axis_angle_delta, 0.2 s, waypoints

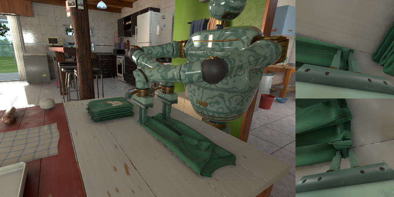R 372 -56 17, 0 -1 -100, -8 -100 1, 24. L 506 -71 17, -1 0 -100, -7 -100 0, 24. Base. Camera 898 533 338, -55 -79 -29, -82 57 2

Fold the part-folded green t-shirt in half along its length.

right position: 0.1 0.3 -0.1; rotation: 0.80 0.58 -0.11 0.2; gripper: 2.0
left position: 0.0 0.3 -0.2; rotation: 0.78 0.63 0.02 0.1; gripper: 2.0
base: 0.0 0.0 0.0
